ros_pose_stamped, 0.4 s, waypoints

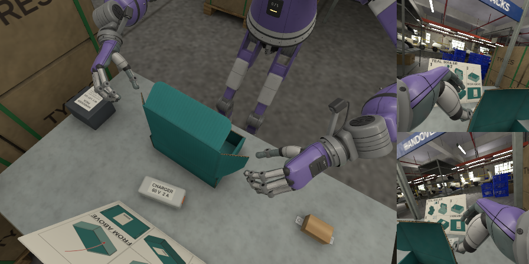R 608 -184 248, 18 76 -62, 97 -2 25, 52, tips 15 13 124, 21 80 126, 4 80 125, -12 81 121. L 606 208 249, 19 -76 -63, -97 -3 -26, 52, tips 15 -13 124, 21 -80 125, 4 -81 125, -12 -81 122. Base. Camera 836 194 702, -43 -27 -86, -55 83 2
right_pose: {position: {x: 0.6075, y: -0.1840, z: 0.2481}, orientation: {x: -0.606, y: -0.666, z: -0.380, w: 0.210}}
right_gripper: {position: 0.0523}
right_thumb: {thumb_x: 0.0149, thumb_y: 0.0130, thumb_z: 0.1241}
right_index: {index_x: 0.0210, index_y: 0.0802, index_z: 0.1255}
right_middle: {middle_x: 0.0037, middle_y: 0.0803, middle_z: 0.1252}
right_ring: {ring_x: -0.0121, ring_y: 0.0812, ring_z: 0.1213}
left_pose: {position: {x: 0.6056, y: 0.2075, z: 0.2488}, orientation: {x: 0.609, y: -0.665, z: 0.380, w: 0.205}}
left_gripper: {position: 0.0523}
left_thumb: {thumb_x: 0.0152, thumb_y: -0.0131, thumb_z: 0.1242}
left_index: {index_x: 0.0210, index_y: -0.0801, index_z: 0.1254}
left_middle: {middle_x: 0.0038, middle_y: -0.0806, middle_z: 0.1249}
left_ring: {ring_x: -0.0124, ring_y: -0.0812, ring_z: 0.1218}
base: {forward: 0.0000, left: 0.0000, turn_left: 0.000}

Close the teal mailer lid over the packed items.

right_pose: {position: {x: 0.6283, y: -0.1730, z: 0.2461}, orientation: {x: -0.502, y: -0.764, z: -0.362, w: 0.182}}
right_index: {index_x: 0.0210, index_y: 0.0807, index_z: 0.1259}
right_middle: {middle_x: 0.0036, middle_y: 0.0802, middle_z: 0.1252}
right_ring: {ring_x: -0.0120, ring_y: 0.0811, ring_z: 0.1213}
left_pose: {position: {x: 0.6258, y: 0.1961, z: 0.2475}, orientation: {x: 0.501, y: -0.763, z: 0.364, w: 0.181}}
left_gripper: {position: 0.0519}
left_thumb: {thumb_x: 0.0152, thumb_y: -0.0137, thumb_z: 0.1243}
left_index: {index_x: 0.0208, index_y: -0.0810, index_z: 0.1248}
left_middle: {middle_x: 0.0042, middle_y: -0.0812, middle_z: 0.1251}
left_ring: {ring_x: -0.0122, ring_y: -0.0820, ring_z: 0.1214}
base: {forward: -0.0001, left: 0.0000, turn_left: 0.000}
